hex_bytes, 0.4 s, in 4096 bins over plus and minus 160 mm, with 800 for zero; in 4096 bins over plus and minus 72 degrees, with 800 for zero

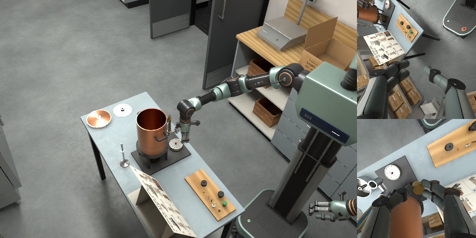R 73 1326 1104, 0 100 0, 17 0 -98, 16, tips 0 -15 144, 12 17 147, -12 19 145. L 597 1155 573, -52 82 24, 79 57 -22, 28, tips 0 23 145, 12 -22 147, -12 -22 146. Base. Camera 2363, 2 73 69, 100 -3 0

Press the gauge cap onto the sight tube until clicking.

6AF5474B27FD8096E7FED8008008008008008008008008008047FD801800800800C57800800800800800800800800800800800800
